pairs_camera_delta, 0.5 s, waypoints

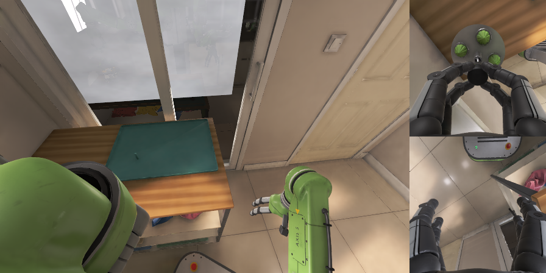R 253 296 554, 0 70 72, -91 -30 29, 126, tips 18 -74 147, 18 74 147, -18 74 147, -18 -74 147. L -738 100 465, -1 70 72, 91 30 -28, 10, tips 19 13 145, 18 -13 145, -18 -13 145, -18 12 145. Base. Head 25 46. Camera 663, 0 -70 -72

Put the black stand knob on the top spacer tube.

R: position x=+0 y=+0 z=+1 | L: position x=+2 y=+13 z=+19 grip=-10 thumb thumb_x=-2 thumb_y=-13 thumb_z=-6 index index_x=+3 index_y=+19 index_z=-9 middle middle_x=+2 middle_y=+17 middle_z=-7 ring ring_x=+2 ring_y=-17 ring_z=-8 | head pan=-0.1 tilt=+0.0
